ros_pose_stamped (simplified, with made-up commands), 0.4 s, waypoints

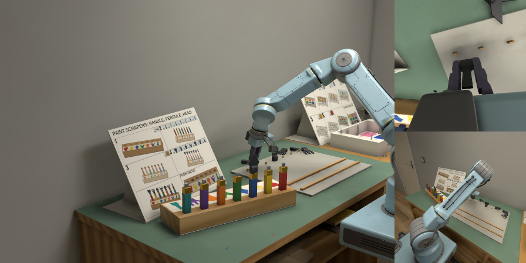R 648 38 916, 26 0 -97, -1 -100 0, 21. Base. Camera -519 1579 1526, 66 -70 -26, -73 -69 0
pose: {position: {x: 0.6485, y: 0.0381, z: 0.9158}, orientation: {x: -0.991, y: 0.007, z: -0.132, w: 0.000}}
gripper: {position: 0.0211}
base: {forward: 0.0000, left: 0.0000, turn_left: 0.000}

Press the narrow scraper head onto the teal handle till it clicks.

pose: {position: {x: 0.6079, y: 0.1681, z: 0.9464}, orientation: {x: -0.991, y: 0.042, z: -0.129, w: -0.005}}
gripper: {position: 0.0002}
base: {forward: 0.0001, left: 0.0002, turn_left: 0.000}
